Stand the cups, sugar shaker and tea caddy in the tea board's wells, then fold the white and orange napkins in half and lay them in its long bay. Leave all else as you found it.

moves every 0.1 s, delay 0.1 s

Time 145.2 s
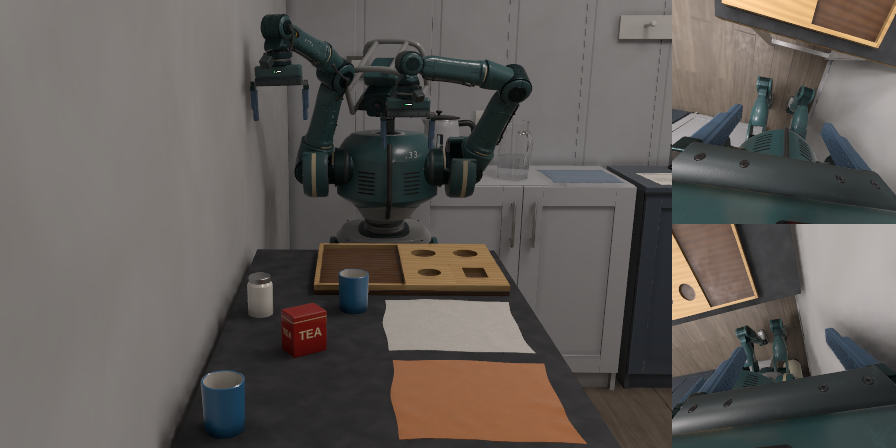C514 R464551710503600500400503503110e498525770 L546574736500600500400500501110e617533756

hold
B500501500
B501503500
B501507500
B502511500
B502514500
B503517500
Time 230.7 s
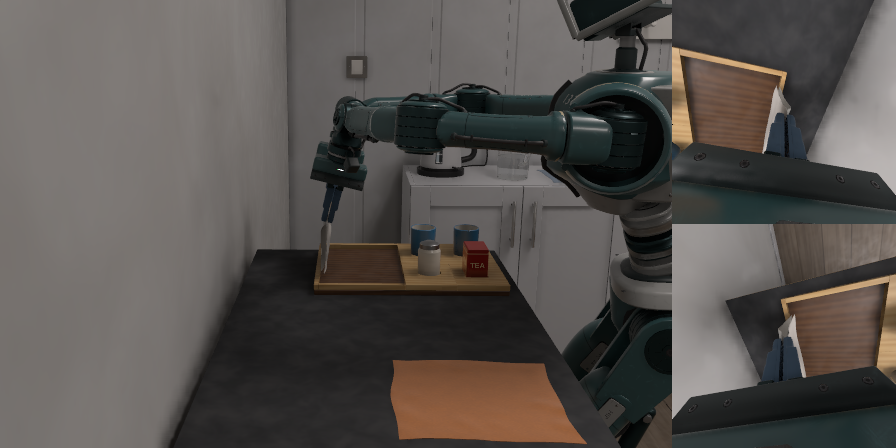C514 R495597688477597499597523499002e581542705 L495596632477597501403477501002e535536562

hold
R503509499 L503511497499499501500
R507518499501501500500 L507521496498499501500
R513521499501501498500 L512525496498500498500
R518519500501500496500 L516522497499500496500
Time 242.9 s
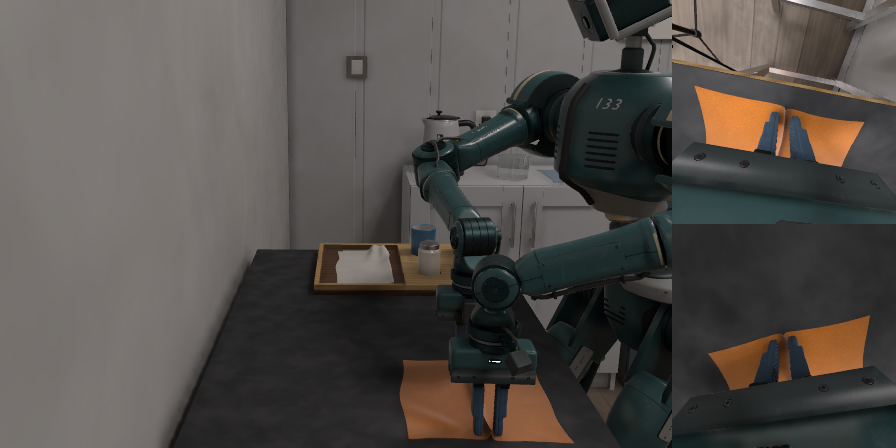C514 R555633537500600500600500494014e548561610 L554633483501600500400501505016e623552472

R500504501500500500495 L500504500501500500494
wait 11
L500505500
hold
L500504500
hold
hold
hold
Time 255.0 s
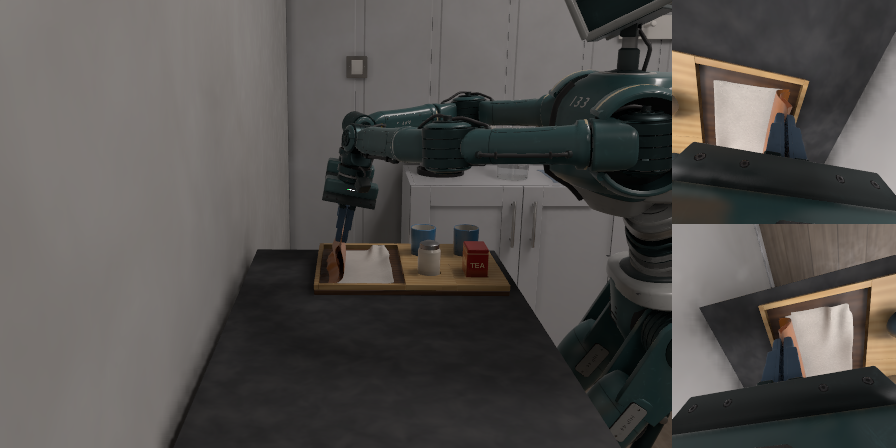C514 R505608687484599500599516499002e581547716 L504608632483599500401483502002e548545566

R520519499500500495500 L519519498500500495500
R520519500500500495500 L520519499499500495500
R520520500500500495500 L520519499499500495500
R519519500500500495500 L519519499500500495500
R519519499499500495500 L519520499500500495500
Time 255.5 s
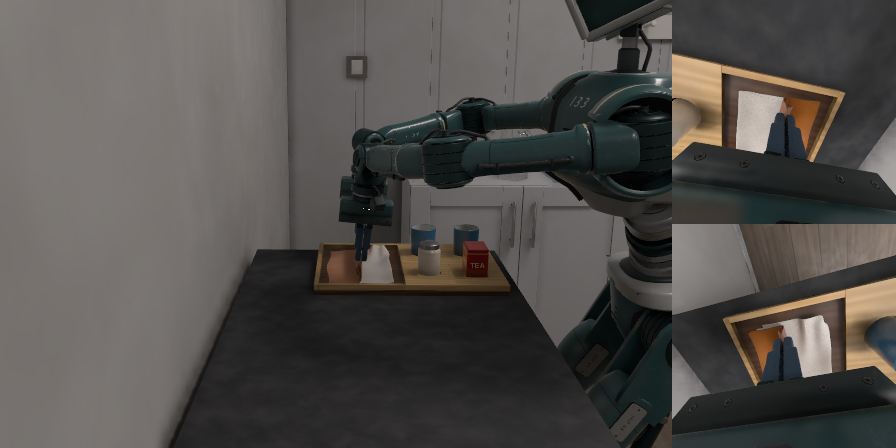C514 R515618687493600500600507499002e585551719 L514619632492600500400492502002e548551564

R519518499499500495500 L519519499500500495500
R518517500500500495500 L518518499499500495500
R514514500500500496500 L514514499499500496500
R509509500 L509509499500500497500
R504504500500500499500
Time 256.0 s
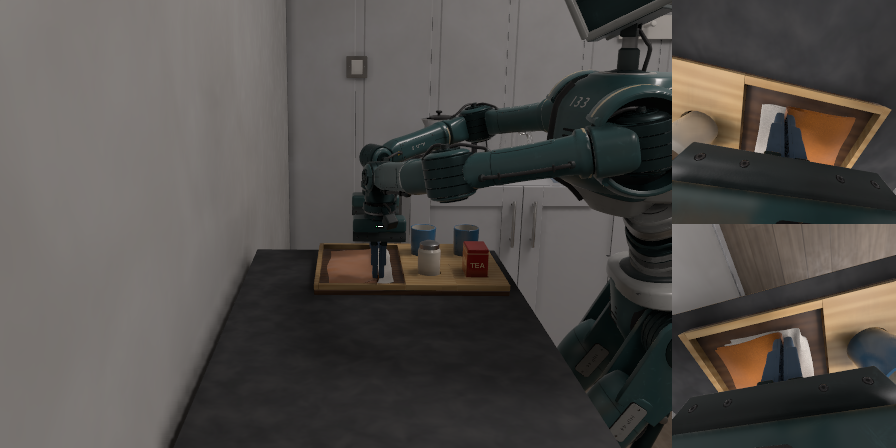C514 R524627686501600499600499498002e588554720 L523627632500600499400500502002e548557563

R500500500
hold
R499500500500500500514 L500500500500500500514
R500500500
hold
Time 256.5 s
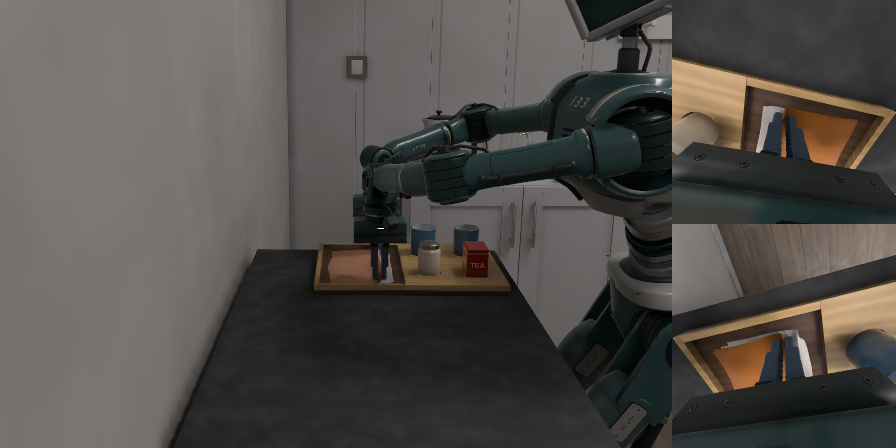C514 R524627687502600499600498498010e588555720 L523628631501600500400501501012e548557563

hold
R500498500500500501500 L501498500500500501500
R502488500501500504500e508492507 L503488500500500505500
R505476501501500509500e515486513 L506476500500500509500
R507465501501500513500 L508464500500500512500
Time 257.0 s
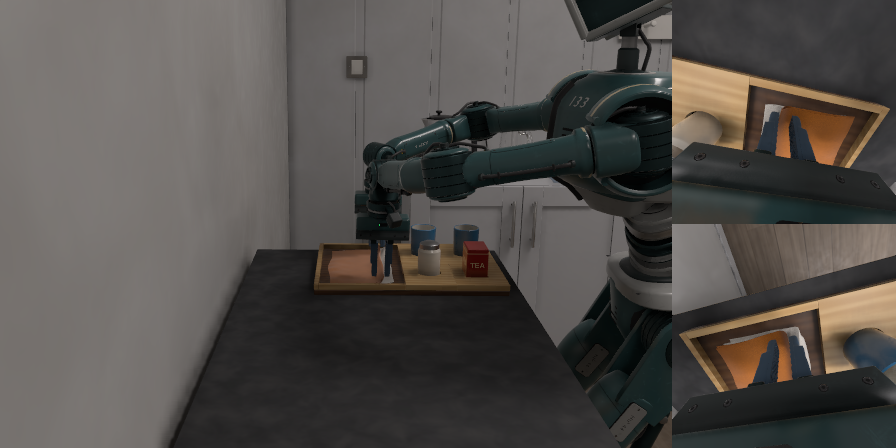C514 R525624686497600500600503498016e589553722 L524624632496600500400496502016e548556561

R508458501501500514540 L509458500500500513540
R508454500500500508540 L509454500500500508540
R509454499500500500540 L509454500500500500540
R512454499500500496540 L513454500500500496540
R517456499500500495540 L518456499499500496540
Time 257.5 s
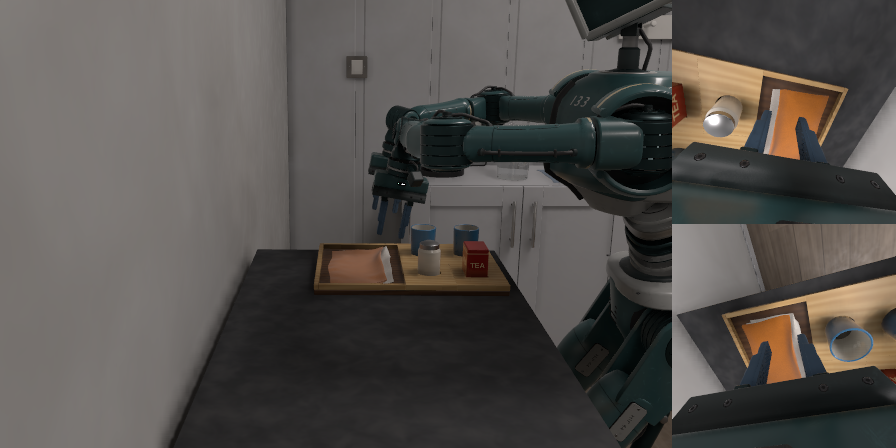C514 R530601687484599500599516499042e600545729 L529601632484599500401484501039e546543557

R522463499500500495540 L522463499499500496540
R525469499500500496540 L525470499500500496540
R522478499500500497540 L523478499500500496540
R518485500500500497536 L518485499499500497539
R510492500 L510492500
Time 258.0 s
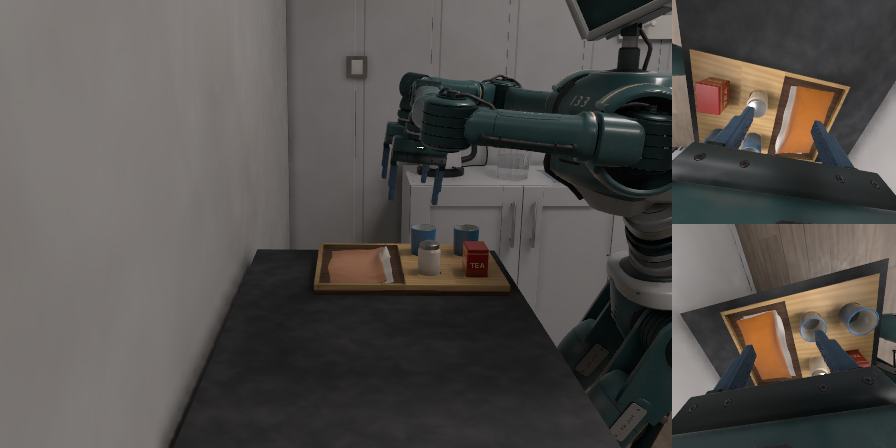C514 R541584686490600501600510499087e604539731 L541584631490600500400490502084e546534557

L503497500500500500500
hold
hold
hold
hold
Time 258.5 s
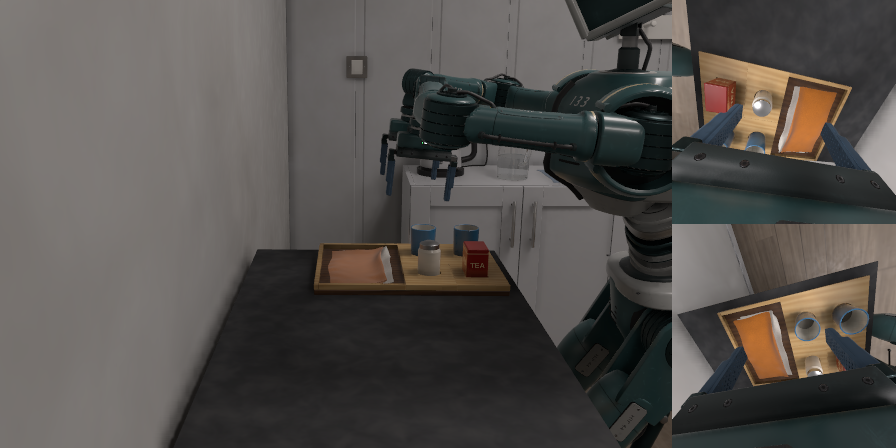C514 R542583686492600500600508499110e605538732 L542583631491600500400491502110e546533557

hold
hold
hold
hold
hold
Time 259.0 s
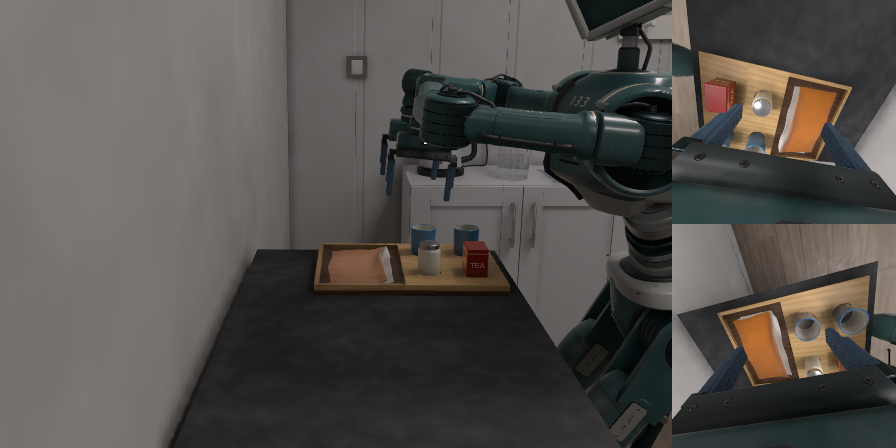C514 R542583686492600500600508499110e605539732 L542583631491600500400491502110e546533557

done
